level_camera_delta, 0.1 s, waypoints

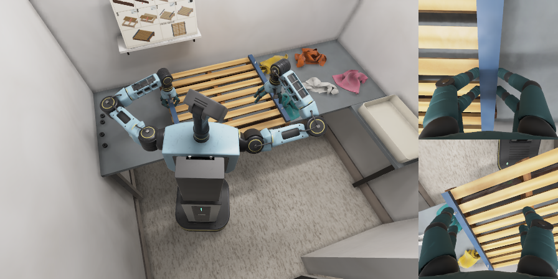R 335 930 752, 0 100 0, -100 0 2, 112, tips 19 -66 131, 19 66 131, -19 66 131, -19 -66 131. L -213 1062 813, 1 100 -2, -95 0 -32, 23, tips 18 20 129, 19 -19 130, -19 -19 130, -19 20 130. Base. Camera 1245, 2 88 47, 100 -2 0

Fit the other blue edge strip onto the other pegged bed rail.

R500500500499500500500i500500500 L499504500500498500485t500474487i500540475m500539476r500460475 B500500500
